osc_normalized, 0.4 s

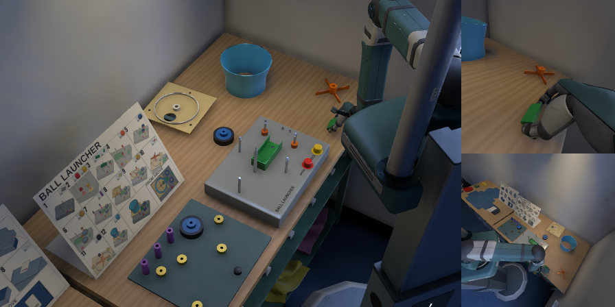R 520 -50 854, 28 33 -90, 77 -64 1, 27, tips 18 17 125, 15 73 125, 7 45 63. Base. Camera -683 785 2249, 63 -24 -74, -35 -94 0

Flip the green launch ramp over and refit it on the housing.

[0.006, 0.005, 0.004, -0.342, 0.200, 0.483, 0.76, -0.008, -0.003, 0.001, 0.000, 0.000, 0.000, 0.000, 0.000, 0.000, 0.000, 0.000, 0.000]
